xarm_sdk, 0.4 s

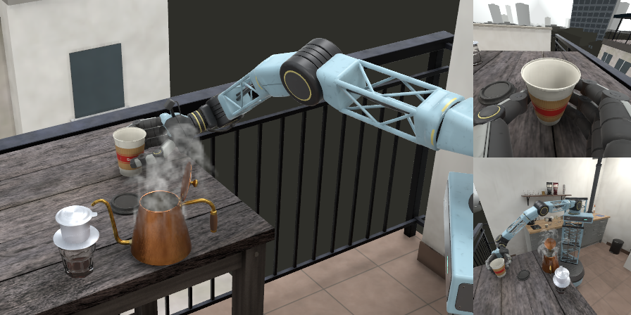R 950 -409 1058, 77 57 -29, 60 -80 0, 62, tips 0 -48 176, 30 39 178, 0 37 178, -30 34 178. Camera 317 1315 2062, 18 -86 -49, -98 -21 2
arm.set_servo_cartesian([950.4, -409.4, 1058.2, 179.9, -73.4, 36.6])
arm.set_gripper_position(345)
arm.move_thumb(0.0, -47.9, 176.0)
arm.move_index(30.3, 39.2, 177.8)
arm.move_middle(0.0, 37.2, 178.0)
arm.move_ring(-30.3, 34.5, 177.5)

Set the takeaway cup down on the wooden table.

arm.set_servo_cartesian([950.6, -407.8, 1052.7, 179.8, -73.3, 36.4])
arm.set_gripper_position(263)
arm.move_thumb(0.0, -40.1, 175.2)
arm.move_index(30.3, 34.2, 177.0)
arm.move_middle(0.0, 32.0, 177.2)
arm.move_ring(-30.3, 32.2, 177.1)
